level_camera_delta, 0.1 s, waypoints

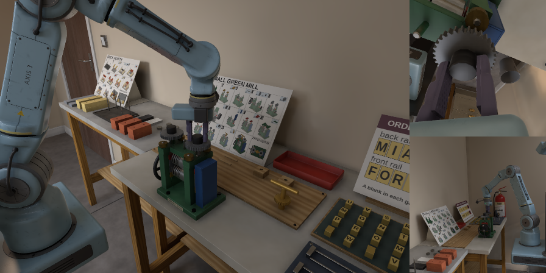R -8 299 636, 0 100 2, 99 1 -12, 29. Base. Camera 1369, 0 42 91, 100 1 0

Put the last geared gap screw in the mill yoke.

R497500495500554502471 B500501500
